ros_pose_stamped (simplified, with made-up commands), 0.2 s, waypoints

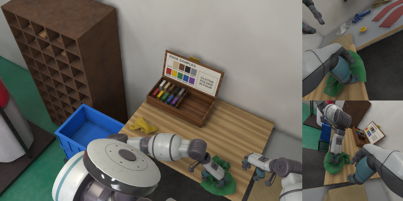R 587 -370 197, 1 1 -100, 48 88 1, 42, tips 21 27 154, 30 90 155, 6 89 154. L 530 -215 27, -1 2 -100, -15 99 2, 50, tips 21 -23 153, 30 -93 154, 6 -93 154. Base. Camera -220 -305 1524, 54 34 -77, 52 -85 -1
right_pose: {position: {x: 0.5865, y: -0.3697, z: 0.1974}, orientation: {x: 0.246, y: 0.969, z: 0.004, w: 0.004}}
right_gripper: {position: 0.0417}
right_thumb: {thumb_x: 0.0211, thumb_y: 0.0273, thumb_z: 0.1535}
right_index: {index_x: 0.0303, index_y: 0.0896, index_z: 0.1548}
right_middle: {middle_x: 0.0056, middle_y: 0.0891, middle_z: 0.1543}
left_pose: {position: {x: 0.5298, y: -0.2149, z: 0.0273}, orientation: {x: 0.077, y: -0.997, z: -0.008, w: 0.003}}
left_gripper: {position: 0.0504}
left_thumb: {thumb_x: 0.0214, thumb_y: -0.0226, thumb_z: 0.1531}
left_index: {index_x: 0.0295, index_y: -0.0935, index_z: 0.1542}
left_middle: {middle_x: 0.0057, middle_y: -0.0934, middle_z: 0.1543}
base: {forward: 0.0000, left: 0.0000, turn_left: 0.000}

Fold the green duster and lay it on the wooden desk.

right_pose: {position: {x: 0.5865, y: -0.3696, z: 0.1973}, orientation: {x: 0.246, y: 0.969, z: 0.004, w: 0.003}}
right_thumb: {thumb_x: 0.0213, thumb_y: 0.0272, thumb_z: 0.1535}
right_index: {index_x: 0.0302, index_y: 0.0897, index_z: 0.1548}
right_middle: {middle_x: 0.0056, middle_y: 0.0888, middle_z: 0.1543}
left_pose: {position: {x: 0.5298, y: -0.2149, z: 0.0253}, orientation: {x: 0.077, y: -0.997, z: -0.008, w: 0.002}}
left_thumb: {thumb_x: 0.0216, thumb_y: -0.0228, thumb_z: 0.1531}
left_index: {index_x: 0.0295, index_y: -0.0936, index_z: 0.1542}
left_middle: {middle_x: 0.0057, middle_y: -0.0935, middle_z: 0.1543}
base: {forward: 0.0001, left: 0.0001, turn_left: 0.000}
